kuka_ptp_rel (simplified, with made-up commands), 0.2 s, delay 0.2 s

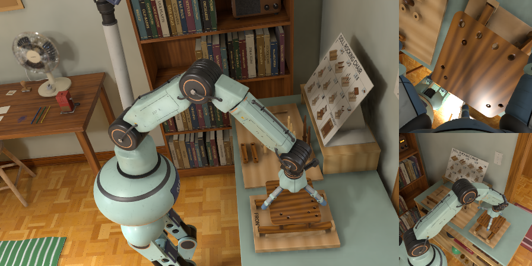R joints 22 44 88 22 53 54, 523 -138 130, 0 29 -96, -1 -96 -29, 142, tips 0 -108 127, 98 56 127, -97 55 128. Torso joints 320. Base. Camera 379 -1042 1165, -11 77 -63, 99 2 -15

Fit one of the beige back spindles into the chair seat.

PTP_REL {A1 0.02, A2 -1.40, A3 -0.17, A4 -0.42, A5 1.48, A6 0.69}
SET_index({index_x -0.6, index_y -0.8, index_z 1.4})
